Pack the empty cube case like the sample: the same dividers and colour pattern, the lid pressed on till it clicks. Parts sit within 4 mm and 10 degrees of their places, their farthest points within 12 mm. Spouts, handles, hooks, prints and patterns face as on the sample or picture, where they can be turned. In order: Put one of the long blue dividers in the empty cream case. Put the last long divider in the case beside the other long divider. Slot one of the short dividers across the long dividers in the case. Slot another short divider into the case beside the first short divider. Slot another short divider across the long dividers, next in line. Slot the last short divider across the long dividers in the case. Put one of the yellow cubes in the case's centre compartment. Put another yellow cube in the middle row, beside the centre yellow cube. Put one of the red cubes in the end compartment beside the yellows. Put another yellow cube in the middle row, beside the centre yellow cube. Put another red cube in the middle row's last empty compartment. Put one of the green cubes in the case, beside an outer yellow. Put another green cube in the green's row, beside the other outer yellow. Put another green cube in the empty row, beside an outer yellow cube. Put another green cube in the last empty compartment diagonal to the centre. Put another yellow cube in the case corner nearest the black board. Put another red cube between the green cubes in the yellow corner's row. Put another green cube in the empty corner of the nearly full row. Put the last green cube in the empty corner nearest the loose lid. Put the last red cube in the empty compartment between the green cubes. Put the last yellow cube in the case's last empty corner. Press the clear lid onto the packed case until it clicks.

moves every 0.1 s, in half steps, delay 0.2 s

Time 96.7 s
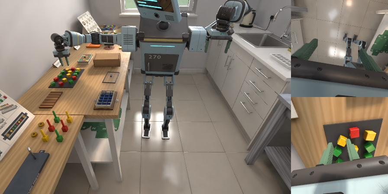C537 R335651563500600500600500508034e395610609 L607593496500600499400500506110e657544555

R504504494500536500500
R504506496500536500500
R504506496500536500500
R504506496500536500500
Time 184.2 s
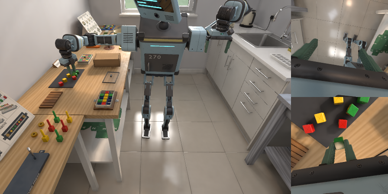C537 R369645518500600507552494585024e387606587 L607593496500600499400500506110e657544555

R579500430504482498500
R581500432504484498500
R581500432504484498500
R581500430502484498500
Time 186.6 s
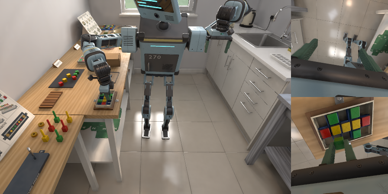C537 R443652457500598521502479598024e409588513 L607593496500600499400500506110e657545555

R504510502
R506508502
R504508502
R502508500
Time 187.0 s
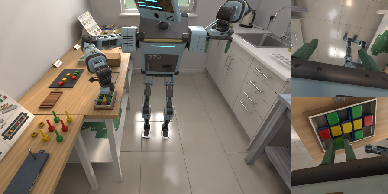C537 R444655457500598521502479598024e410589513 L607593496500600499400500506110e657545555

R500506496
R500504494e500510500
R500506498492500499500
R498510500482500499500
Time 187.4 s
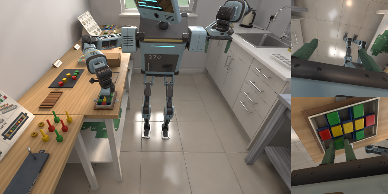C537 R444656457500598521502479598024e410589512 L607593496500600499400500506110e657545555

R496514504478500502500e474490530
R496514504476500502500e474486532
R498512504482500499500e480490524
R498508502490500499500e489498513
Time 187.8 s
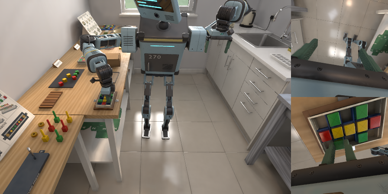C537 R444659457499600508502492600024e406589516 L607593496500600499400500506110e657544555

Re496502504
R500502500
hold
hold
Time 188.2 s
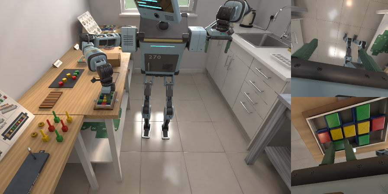C537 R444660458500600501502499600024e404588520 L607593496500600499400500506110e657545555

R500502500500500500509
hold
hold
hold
R500496500
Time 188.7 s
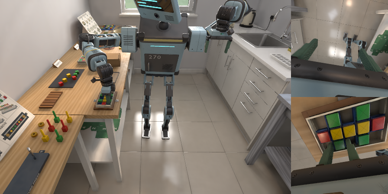C537 R444660458500600501502499600033e403588520 L607593496500600499400500506110e657545555

R500486500
R494466502
R488446507500502500500
R469440520500506500500
R441448538500510500500
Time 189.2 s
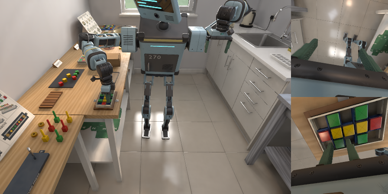C537 R443657458500600501502499600033e403587521 L607593496500600499400500506110e657545555

R420466554502514500500e455510571
R410482561502516500500
R408494561500516500500
R408498561500514500500
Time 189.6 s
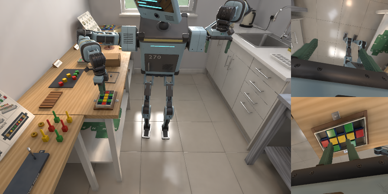C537 R432646465500600501509499600033e396585532 L607593496500600499400500506110e657545555

R408500561500514502500
R408500559500516502500
R408500561502516500500
R408500561502516500500
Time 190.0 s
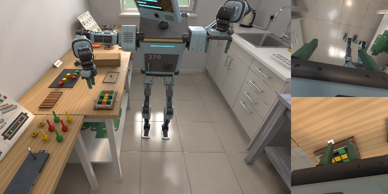C537 R412645479500600500520500598033e388590551 L607593496500600499400500506110e657545555

R410500561500516500500
R410500561500514500500
R408500561500514500500
R410500561500516502500
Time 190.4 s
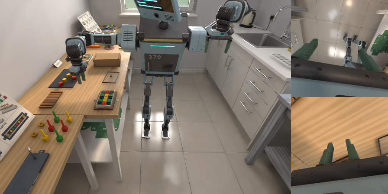C537 R391645492501600500532499595033e385598567 L607593496500600499400500506110e657545555

R410500561500516502500e501518542
R408500561500516500500
R408502561500516500500
R412506558500514500500
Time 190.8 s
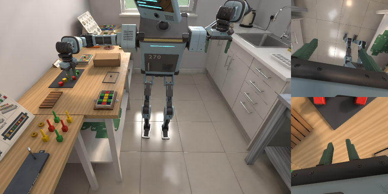C537 R371645505500600500543500590033e385604578 L607593496500600499400500506110e657545555

R421516552500512502500
R437530541500510502500
R460534527502506502500
R481530511502504502500
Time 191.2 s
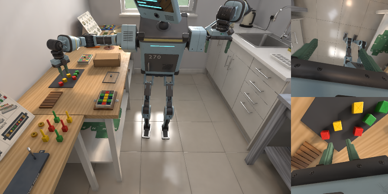C537 R352647517501600500552500585033e386607584 L607593496500600499400500506110e657545555

R496520502
hold
hold
hold
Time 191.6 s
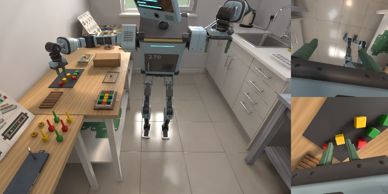C537 R347653521500600500555500583033e387608585 L607593496500600499400500506110e657545555

R502510498
R502520498
R502524500
R502522500500500500497
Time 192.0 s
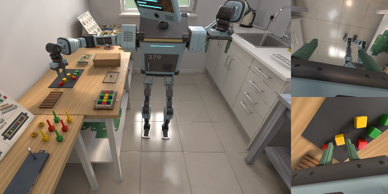C537 R347655521500600500555500583033e387608585 L607593496500600499400500506110e657544555

R502516500
R500510500500500500497
hold
R500502500500500500497
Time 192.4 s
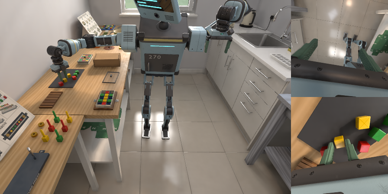C537 R347659521500600500555500583028e387609585 L607593496500600499400500506110e657544555

R500500500
R500500500500500500497
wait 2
R500490500
R500476500
R506454496500498500500
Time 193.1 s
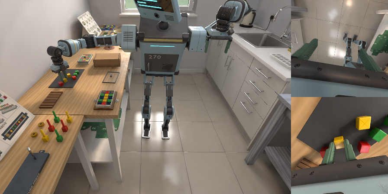C537 R347659521500600500555500583024e387609585 L607593496500600499400500506110e657544555

R515440491500496500500
R546448477502490500500
R575464461506486498500
R591478451508482497500
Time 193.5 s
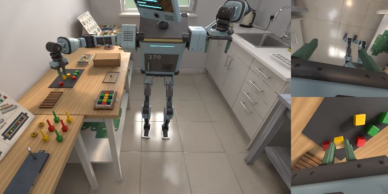C537 R349650520500600500554500584024e387608585 L607593496500600499400500506110e657544555

R595492451508480499500
R597500451506480500500
R597500451506482498500
R597500449508482497500
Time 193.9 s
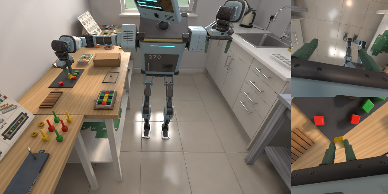C537 R367645510500600505543495590024e386605580 L607593496500600499400500506110e657544555

R597500449508480497500
R597500449506480496500
R597500451506482496500
R597500451506482496500e509466425
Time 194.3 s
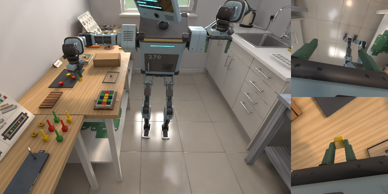C537 R389645500500599511529490595024e385599570 L607593496500600499400500506110e657544555

R597500449506480496500e514470421
R597504449506480496500e522472414
R595506451506482496500e526472418
R581514458506484498500e527480428
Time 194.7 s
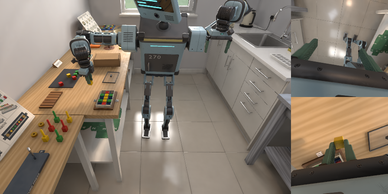C537 R410645489500599516514484598024e387592554 L607593496500600499400500506110e657544555

R564520467504488498500
R535522481502494498500
R510522495500498498500
R500514500
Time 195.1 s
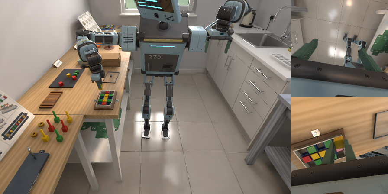C537 R428648480500598520502480598024e393587537 L607593496500600499400500506110e657545555

hold
hold
R502504498502500502500
R504510498502498502500
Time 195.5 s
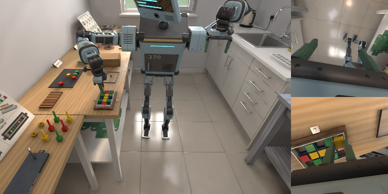C537 R429651480501598520501480598024e394588536 L607593496500600499400500506110e657545555

R504514500502498502500
R500514500
R496510502
R494508502
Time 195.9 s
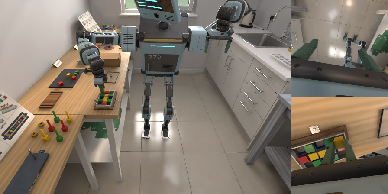C537 R430653479499598522501478598024e395588534 L607593496500600499400500506110e657545555

R496506502
R498506500
R500506498
R502506494498500500500
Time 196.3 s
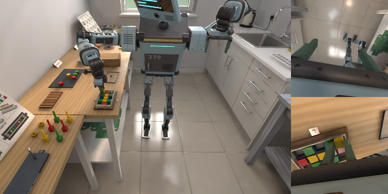C537 R429655480499598522501478598024e394588534 L607593496500600499400500506110e657545555

R502508496490500501500
R500510502482500501500
R500510506476500500500
R501510508474500500500
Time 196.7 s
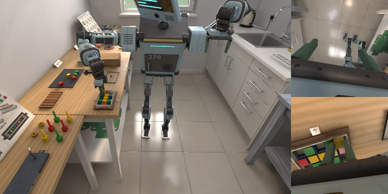C537 R429656479499599517501483599024e394589535 L607593496500600499400500506110e657545555

R500506506482500499500
hold
hold
hold
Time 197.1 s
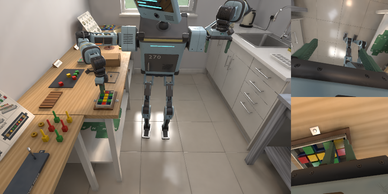C537 R429658480499600502501498600024e390591543 L607593496500600499400500506110e657545555

R500500500500500500510
hold
hold
hold
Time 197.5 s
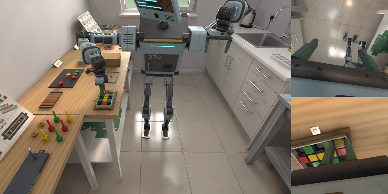C537 R429658480500600502501498600033e390591544 L607593496500600499400500506110e657545555

R500496500
R500486500
R494470502
R484452505500504500500
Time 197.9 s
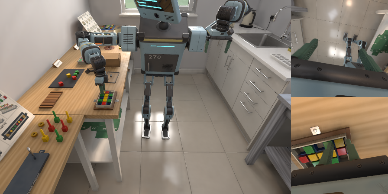C537 R429657480500600502501498600034e390591544 L607593496500600499400500506110e657545555

R463448513500510500500
R431458523500516500500
R410474531500520500500
R400488533500522500500
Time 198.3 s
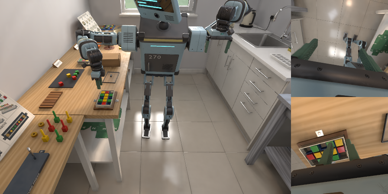C537 R423647482500600501506499600034e389589548 L607593496500600499400500506110e657545555

R400496533500524500500
R400498533500524502500
R400500533500522502500
R400500535500522500500
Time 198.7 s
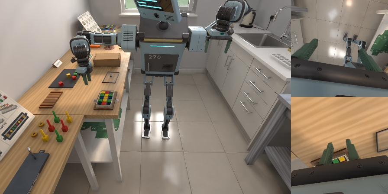C537 R402645489500600501523499597034e386595562 L607593496500600499400500506110e657545555

R400500535500524500500
R398500533498524502500
R400500533500522502500
R400500533500524500500e499502512
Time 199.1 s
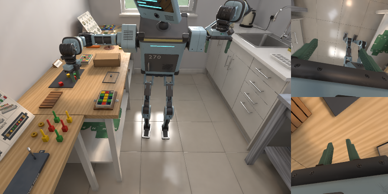C537 R380645496501600501540499592034e385600571 L607593496500600499400500506110e657545555

R402502533500524500500e499498508
R402508533500522502500e500498500
R414518528500520502500e498498496
R433528521498516502500
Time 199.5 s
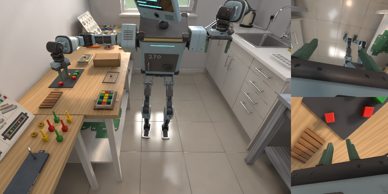C537 R358646504501600500555499583034e385601574 L607593496500600499400500506110e657544555

R457532513500508502500
R480528505500504502500
R496518498
R502508498
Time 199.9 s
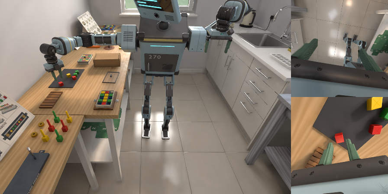C537 R345652508501600500563499578034e385601573 L607593496500600499400500506110e657544555

R502502500
hold
hold
R502510500
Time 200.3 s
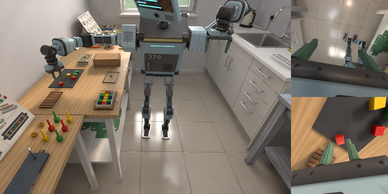C537 R345653508500600500564500577034e385601573 L607593496500600499400500506110e657544555

R504520500500498500500
R502524500
R500522500500500500497
R500516500
R500512500500500500497
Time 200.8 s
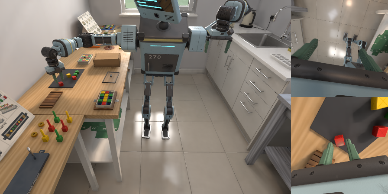C537 R345657508500600500563500578034e385602573 L607593496500600499400500506110e657544555

hold
R500500498500500500497
hold
R500500500500500500497
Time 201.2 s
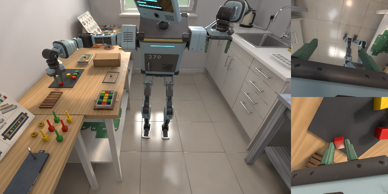C537 R345660508500600500563500578028e385602573 L607593496500600499400500506110e657544555

hold
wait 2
R500500502
hold
hold
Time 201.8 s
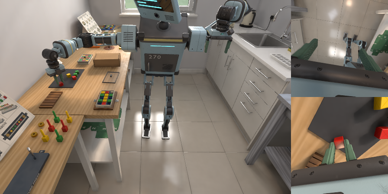C537 R345659508500600500563500578024e385602573 L607593496500600499400500506110e657544555

hold
R500492500
R500480500
R504460500
R510446495500498500500
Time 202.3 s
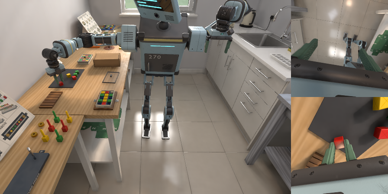C537 R345658508500600500563500578024e385602573 L607593496500600499400500506110e657544555

R535448479502492500500
R564458465506484500500
R583472456506480500500
R589488452506480498500
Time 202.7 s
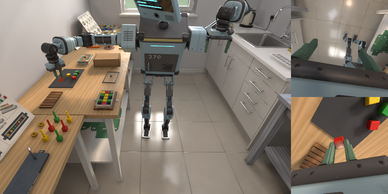C537 R351648505500600501560499580024e385601573 L607593496500600499400500506110e657544555

R589498452506480498500
R589500452506480498500
R589500454506480498500
R591500453506478498500e505482452
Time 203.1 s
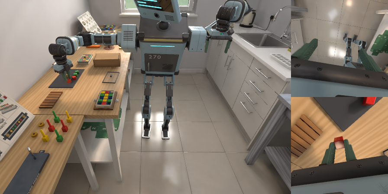C537 R370645495500600506546495588024e385598567 L607593496500600499400500506110e657544555

R591500451506480498500e508482443
R591500451506480498500e512478437
R591498451506480496500e515478435
R591502451506480496500
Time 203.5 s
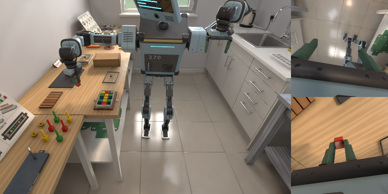C537 R390645485500599511532490594024e386594557 L607593496500600499400500506110e657545555

R591502451506478496500
R589500454506478496500
R587502454506480496500
R585506454506482498500e537492429
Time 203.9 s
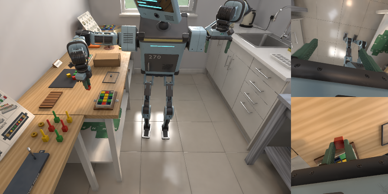C537 R410645475500599516516485598024e391588542 L607593496500600499400500506110e657545555

R572512463504484498500
R556518472504488496500
R531520484502494498500
R510522495
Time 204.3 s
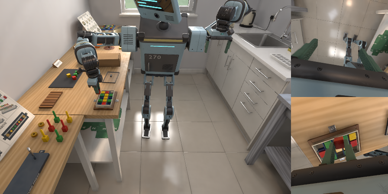C537 R427647466500598520503480598024e399586527 L607593496500600499400500506110e657545555

R498512500
R498504500
hold
hold
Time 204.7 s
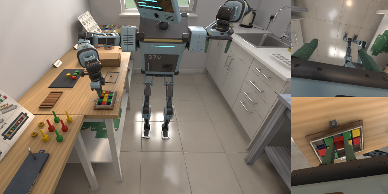C537 R429650465500598520501480598024e401587524 L607593496500600499400500506110e657545555

R500506500500498500500
R500514500502498502500
R498516500
R498514500
R496510502
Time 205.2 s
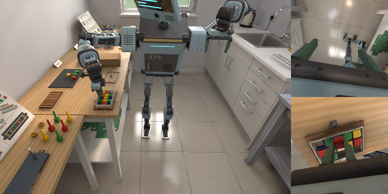C537 R429652465499598521500479598024e401587523 L607593496500600499400500506110e657545555

R496508502
R496508502
R498508500
R500506496
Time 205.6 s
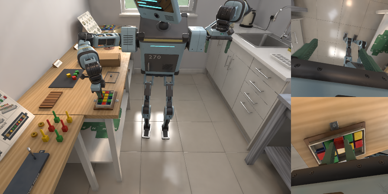C537 R428655465499598521500479598024e401588523 L607593496500600499400500506110e657545555

R502504494
R502506496492500501500
R500510502482500501500
R499512508474500502500
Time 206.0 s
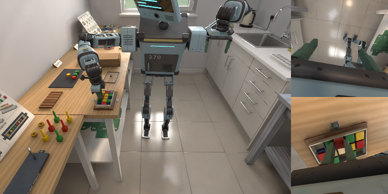C537 R429656464499598520500480598024e402588522 L607593496500600499400500506110e657545555

R501512508472500500500
R502506504482498499500
hold
R500504500500500500500
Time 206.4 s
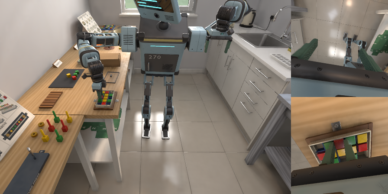C537 R429658465499600502501498600024e396589530 L607593496500600499400500506110e657545555

hold
hold
R500502502502500500510
hold
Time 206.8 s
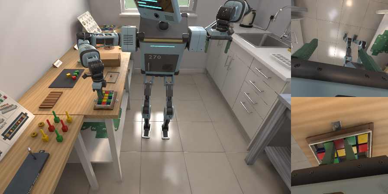C537 R429658465499600501500499600024e396589532 L607593496500600499400500506110e657545555

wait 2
R500500500
R500492500e500504498
R498478502e498498504
R493458509500504500500e495492512
